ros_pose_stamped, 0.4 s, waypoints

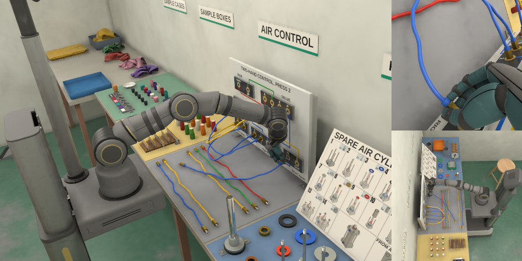R 627 -118 81, 30 -32 -90, -2 94 -34, 9, tips 13 30 104, 18 52 105, 4 52 105. Base. Camera -82 -1073 881, 33 81 -48, 89 -44 -12
pose: {position: {x: 0.6269, y: -0.1183, z: 0.0808}, orientation: {x: -0.035, y: 0.974, z: -0.168, w: 0.150}}
gripper: {position: 0.0089}
thumb: {thumb_x: 0.0129, thumb_y: 0.0303, thumb_z: 0.1037}
index: {index_x: 0.0182, index_y: 0.0519, index_z: 0.1049}
middle: {middle_x: 0.0035, middle_y: 0.0516, middle_z: 0.1047}
base: {forward: 0.0000, left: 0.0000, turn_left: 0.000}

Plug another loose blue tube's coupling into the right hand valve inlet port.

pose: {position: {x: 0.6359, y: -0.1191, z: 0.0800}, orientation: {x: -0.035, y: 0.973, z: -0.169, w: 0.151}}
gripper: {position: 0.0000}
thumb: {thumb_x: 0.0139, thumb_y: 0.0456, thumb_z: 0.0979}
index: {index_x: 0.0174, index_y: 0.0420, index_z: 0.1016}
middle: {middle_x: 0.0038, middle_y: 0.0464, middle_z: 0.1027}
base: {forward: 0.0001, left: -0.0001, turn_left: 0.000}
